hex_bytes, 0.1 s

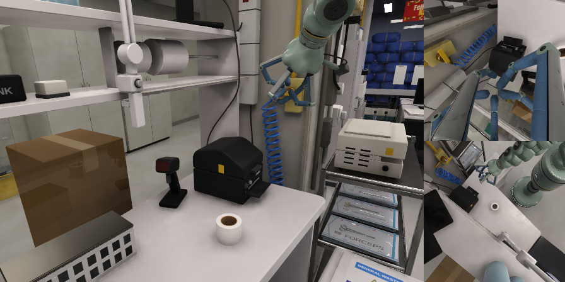R 192 113 708, -13 76 64, -99 -3 -16, 9, tips 0 0 192, 15 -5 133, 9 13 134, -9 13 133, -15 -5 133. Camera 1331, -1 31 95, 100 3 0

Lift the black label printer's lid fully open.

80C7B788278381E9BDF34800800800800800800800800800800800800800800800
